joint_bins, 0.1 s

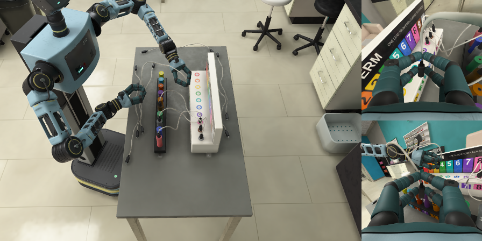R joints 47 38 -110 119 101 48 42, 346 79 216, 59 80 8, 79 -56 -24, 0, tips 18 -8 128, 19 5 128, -19 11 131, -19 -13 130. L joints 44 74 -70 113 67 -9 78, 536 204 206, 69 -57 -45, -70 -68 -21, 0, tips 17 8 128, 19 -6 127, -19 -13 131, -19 11 130. Torso joints 789. Base. Camera 845 -767 1306, -19 55 -82, 94 33 0

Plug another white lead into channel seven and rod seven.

126 118 130 118 134 128 119 0 128 128 128 128 128 128 128 128 128 128 128 128 150 114 97 109 126 152 140 0 128 128 128 128 128 128 128 128 128 128 128 128 128 128 128 128
